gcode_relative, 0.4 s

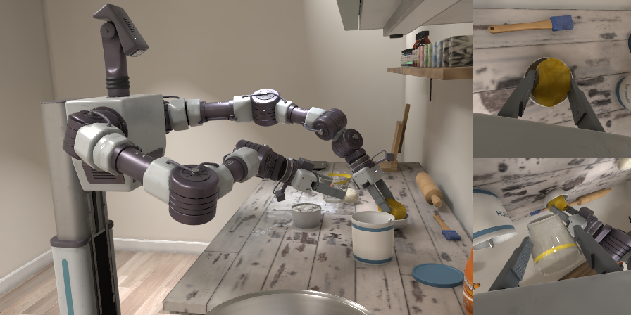R 650 40 153, 79 46 -41, -42 89 20, 77. L 803 163 62, 54 -19 -82, -34 -94 0, 56. Camera 704 -1182 470, -25 95 -18, 97 25 -5

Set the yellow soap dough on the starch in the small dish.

T1 G91 G1 X0.0 Y0.0 Z0.0 A0.0 B0.0 C0.0 S71.3
T2 G91 G1 X0.3 Y0.0 Z2.6 A0.0 B0.0 C0.0 S54.8
